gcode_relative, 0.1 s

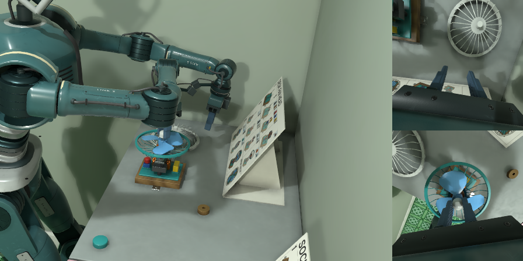R 402 79 161, 0 0 -100, 49 -87 0, 23. L 577 241 112, -16 6 -98, 33 94 0, 47. Base. Camera 273 -1269 882, 15 87 -46, 99 -13 8

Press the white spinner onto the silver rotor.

T1 G91 G1 X-0.4 Y-0.1 Z-2.3 A0.0 B0.0 C0.0 S0.0
